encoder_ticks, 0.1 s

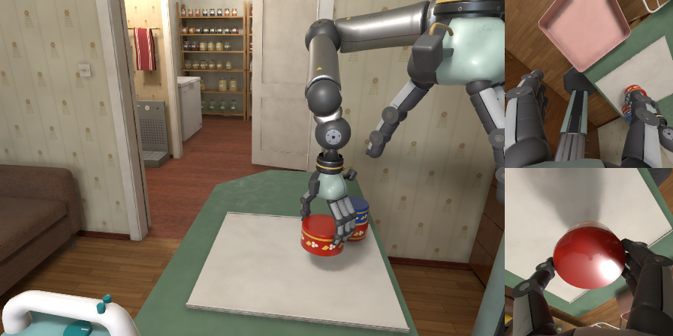R joints 72 77 -103 120 -65 -19 40, 354 -381 146, 1 0 -100, -1 100 0, 99, tips 0 -58 145, 23 54 147, 0 59 147, -23 55 147. L joints 123 -10 -117 70 -70 41 -101, 554 -85 441, 0 0 -100, 0 -100 0, 126, tips 0 76 145, 23 -74 147, 0 -74 147, -23 -74 147. Torso joints 900. Base. Camera 932 54 564, -59 -73 -36, -78 63 0
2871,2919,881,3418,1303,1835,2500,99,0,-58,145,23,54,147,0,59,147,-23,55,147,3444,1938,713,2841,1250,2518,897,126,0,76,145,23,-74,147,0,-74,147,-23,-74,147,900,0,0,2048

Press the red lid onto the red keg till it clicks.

2878,3062,901,3549,1265,1835,2489,85,0,-32,145,23,42,147,0,41,148,-23,41,147,3443,1937,711,2839,1250,2519,895,126,0,76,145,23,-74,147,0,-74,147,-23,-74,147,900,0,0,2048
